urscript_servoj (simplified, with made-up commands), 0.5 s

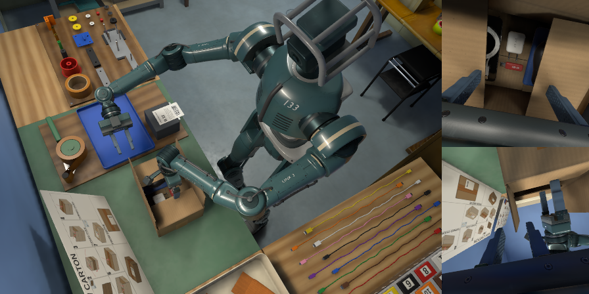R joints 57 38 -59 49 137 -77 84, 575 -195 188, 6 94 -32, -100 6 0, 36. L joints 75 4 -92 71 78 -82 62, 480 -34 111, -1 0 -100, -9 -100 0, 110. Torso joints 470. Base. Camera 672 417 1268, -33 -37 -87, -86 51 11
right: servoj([0.9911, 0.6636, -1.0244, 0.8614, 2.3947, -1.3523, 1.4634])
right: rq_move(171)
left: servoj([1.3145, 0.0768, -1.6139, 1.2328, 1.3562, -1.4299, 1.0873])
left: rq_move(1)
set_torso([0.470])
set_base([0.000, 0.000, 0.0000])

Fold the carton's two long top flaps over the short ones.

right: servoj([0.9660, 0.5618, -1.0291, 0.8827, 2.3470, -1.2418, 1.4896])
right: rq_move(255)
left: servoj([1.3113, 0.0748, -1.6156, 1.2272, 1.3564, -1.4271, 1.0843])
left: rq_move(0)
set_base([0.000, 0.000, 0.0004])
